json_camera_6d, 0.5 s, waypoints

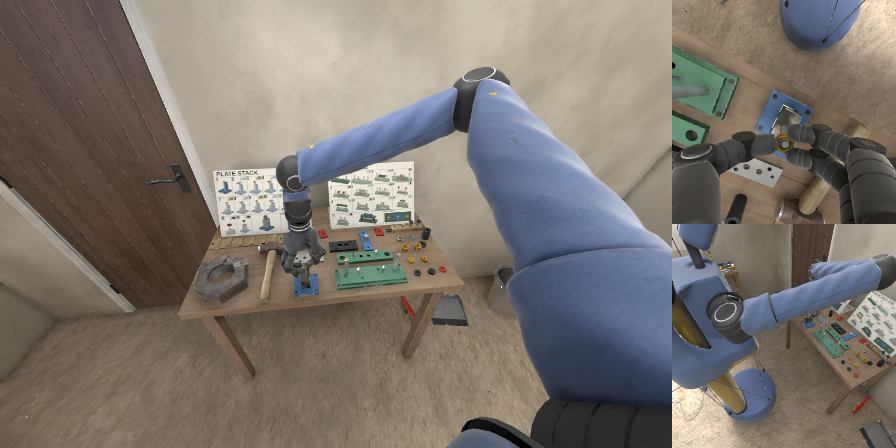R -110 153 777, -2 79 61, -87 29 -40, 10, tips 0 -19 158, 15 13 160, -15 14 160. Base. Head -14 38. Camera 1500, 0 -78 -62
{"arm": {"position": [-0.110, 0.153, 0.777], "rotation": [0.494, 0.538, -0.683, -0.869, 0.292, -0.399], "gripper": 0.010, "thumb": [0.000, -0.019, 0.158], "index": [0.015, 0.013, 0.160], "middle": [-0.015, 0.014, 0.160]}, "base": [0.000, 0.000, 0.000], "head": [-0.243, 0.663]}

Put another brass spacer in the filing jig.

{"arm": {"position": [-0.109, 0.177, 0.796], "rotation": [0.494, 0.539, -0.682, -0.869, 0.291, -0.399], "gripper": 0.000, "thumb": [0.000, -0.016, 0.157], "index": [0.015, 0.009, 0.158], "middle": [-0.015, 0.009, 0.157]}, "base": [0.000, 0.000, 0.000], "head": [-0.243, 0.664]}
